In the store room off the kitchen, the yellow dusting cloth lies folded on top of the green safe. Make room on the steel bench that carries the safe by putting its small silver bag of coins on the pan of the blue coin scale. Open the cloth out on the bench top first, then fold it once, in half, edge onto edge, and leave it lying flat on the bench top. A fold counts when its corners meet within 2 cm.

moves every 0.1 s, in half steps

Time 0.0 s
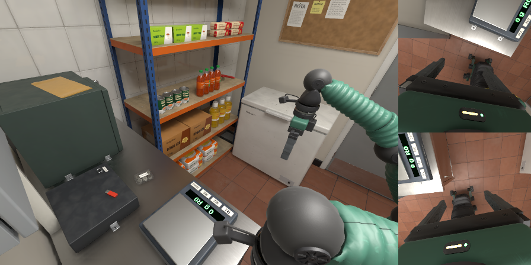C535 R592611383500600500559500580110e652582352 L530615276500600500559500580110e601575261

R503498500 L503496500
B501498502
B504492507
B507484514
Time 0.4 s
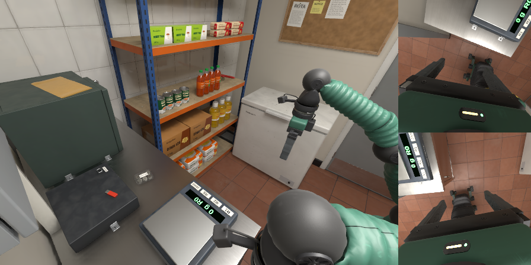C535 R590611383500600501558499581110e652582354 L530615275500600500558499581110e602576262

B511476521
B514469528
B518462534
B521457539
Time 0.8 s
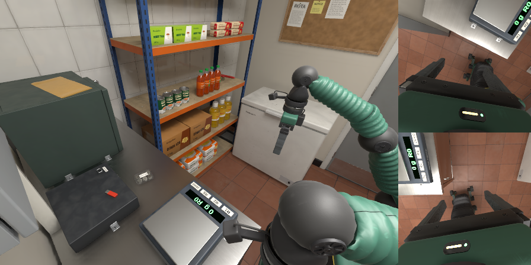C535 R585611392500600500550500586110e649582366 L535614279500600500550500586110e607575271

B524452544
B526448548
B528444551
B529442554
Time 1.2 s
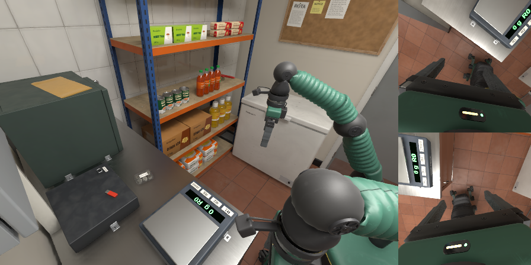C535 R573611403500600500537500593110e641582387 L541614284500600500537500593110e613576286

L503498502 B530440555
B530439555
B530439555
B530441555
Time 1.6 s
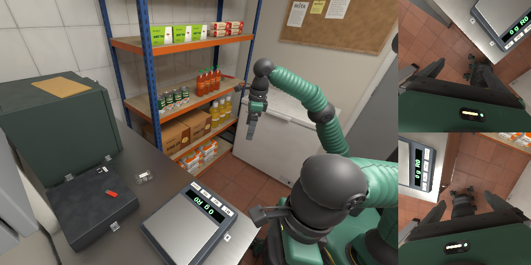C535 R559611414500600500520500598110e628582409 L548614292500600500520500598110e618575305

R503498500 B529444552
B526447549
B524451545
B522456540
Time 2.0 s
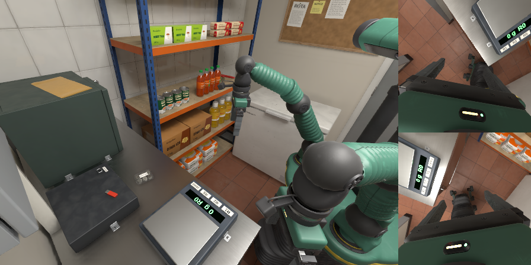C535 R544611421500600500505500600110e613582427 L551614298500600500505500600110e619576322

B519461535
B515468529
B511475523
B508482516
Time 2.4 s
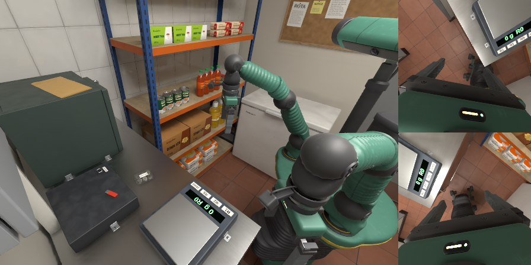C535 R536611425500600500497500600110e603582436 L553614303500600500497500600110e619575333

B505490509
B502496504
B502496504
B506490508
